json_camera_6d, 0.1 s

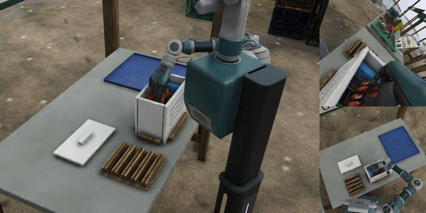R -2 -50 1562, -19 78 59, -41 49 -77, 15, tips 15 26 124, 15 69 126, 7 44 73, -10 39 65, -21 39 59. Base. Camera 1063, 4 -81 -58
{"arm": {"position": [-0.002, -0.050, 1.562], "rotation": [0.893, 0.387, -0.230, -0.410, 0.487, -0.771], "gripper": 0.015, "thumb": [0.015, 0.026, 0.124], "index": [0.015, 0.069, 0.126], "middle": [0.007, 0.044, 0.073], "ring": [-0.010, 0.039, 0.065], "little": [-0.021, 0.039, 0.059]}, "base": [0.000, 0.000, 0.000]}

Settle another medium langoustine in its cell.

{"arm": {"position": [0.014, -0.071, 1.591], "rotation": [0.893, 0.387, -0.227, -0.410, 0.497, -0.765], "gripper": 0.015, "thumb": [0.015, 0.026, 0.124], "index": [0.015, 0.068, 0.126], "middle": [0.007, 0.044, 0.074], "ring": [-0.010, 0.040, 0.065], "little": [-0.021, 0.039, 0.059]}, "base": [0.000, 0.000, 0.000]}
